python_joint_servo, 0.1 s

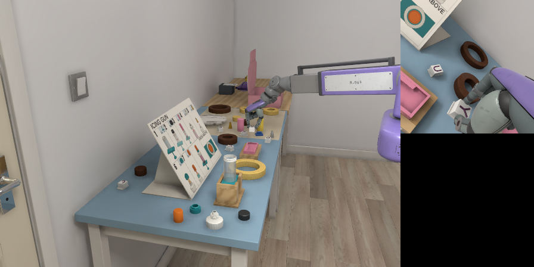R joints 25 80 129 29 -54 -53, 699 -208 100, 0 -1 -100, 96 28 0, 3, tips 16 31 122, 16 66 123, 7 32 70, -8 28 64, -17 31 56. Torso joints 704. Base. Camera 137 1299 597, 47 -83 -32, -87 -49 -2
arm.servo_j([0.433, 1.402, 0.129, 0.502, -0.945, -0.923])
arm.gripper.move(0.003)
arm.move_thumb(0.016, 0.031, 0.122)
arm.move_index(0.016, 0.066, 0.123)
arm.move_middle(0.007, 0.032, 0.070)
arm.move_ring(-0.008, 0.028, 0.064)
arm.move_little(-0.017, 0.031, 0.056)
torso.move(0.704)
base.move(0.000, 0.000, 0.000)

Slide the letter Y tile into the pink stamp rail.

arm.servo_j([0.449, 1.407, 0.148, 0.620, -1.134, -1.249])
arm.gripper.move(0.000)
arm.move_thumb(0.018, 0.045, 0.117)
arm.move_index(0.017, 0.052, 0.120)
arm.move_ring(-0.008, 0.029, 0.063)
arm.move_little(-0.017, 0.031, 0.057)
